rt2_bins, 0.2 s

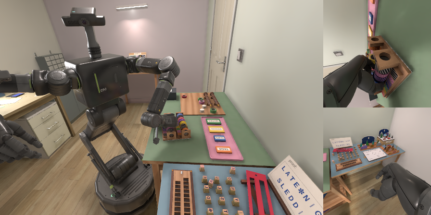R 380 -415 283, 12 45 -88, 97 -26 0, 21, tips 15 21 125, 15 72 125, 6 43 75, -10 40 66, -21 39 60. L 390 157 43, -53 54 -65, -72 -70 0, 24, tips 15 -19 124, 15 -72 125, 7 -45 63, -10 -42 56, -22 -42 51. Base. Camera 847 -412 547, -59 66 -46, 76 64 -6

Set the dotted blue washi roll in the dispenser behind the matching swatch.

0 128 128 128 128 128 128 200 128 128 128 128 128 128 128 128 128 128 128 128 128 128 128 128 128 126 128 128 128 231 127 128 128 128 128 128 128 128 128 128 128 128 128 128 128 128 128 128
